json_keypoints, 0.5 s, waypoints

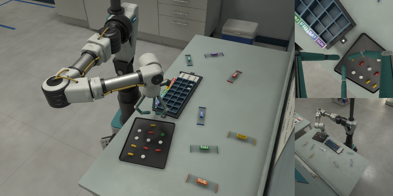R 300 -361 886, 0 0 -100, 16 -99 0, 28, tips 0 -20 168, 18 10 167, -17 10 167. Base. Camera 588 -1121 1744, -28 68 -68, 95 32 -7
{"arm": {"points": [299.8, -361.0, 1005.6, 295.9, -337.2, 885.6, 303.6, -384.2, 885.5], "thumb": [0.0, -20.4, 167.6], "index": [17.6, 9.9, 167.4], "middle": [-17.4, 10.1, 167.3]}, "base": [0.0, 0.0, 0.000]}

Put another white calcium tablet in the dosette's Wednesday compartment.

{"arm": {"points": [260.1, -447.7, 988.0, 253.0, -424.8, 868.0, 266.4, -471.1, 868.0], "thumb": [0.0, -20.2, 167.6], "index": [17.6, 9.8, 167.3], "middle": [-17.5, 10.1, 167.3]}}
